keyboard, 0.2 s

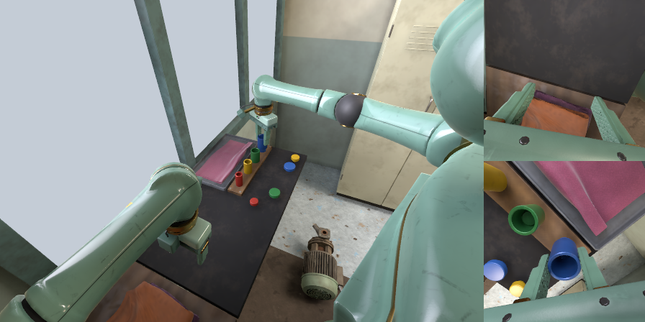R 60 528 745, -1 100 0, -55 0 83, 38. L -146 470 260, -15 99 8, 89 17 -43, 80. Base. Camera 1377, -3 65 76, 100 4 0

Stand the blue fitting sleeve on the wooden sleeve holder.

R> f12 w1 x4
